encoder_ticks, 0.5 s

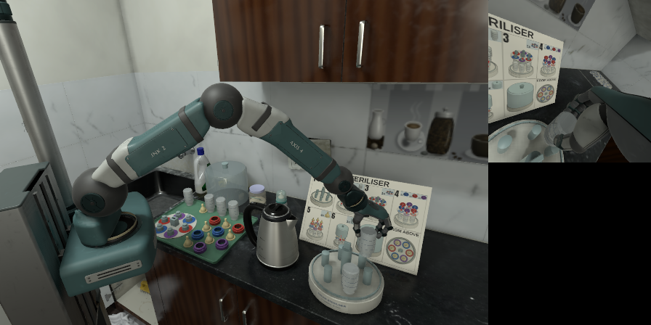R joints 14 54 80 9 13, 741 -151 214, 6 13 -99, 91 -42 0, 39, tips 15 19 125, 24 72 125, 7 74 125. Torso joints 805. Base. Camera 164 -662 752, 33 86 -38, 92 -38 -7
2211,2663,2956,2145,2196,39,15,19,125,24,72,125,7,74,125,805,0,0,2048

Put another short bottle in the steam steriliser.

2242,2672,2977,2116,2194,24,16,30,123,23,68,125,7,67,123,805,0,0,2048
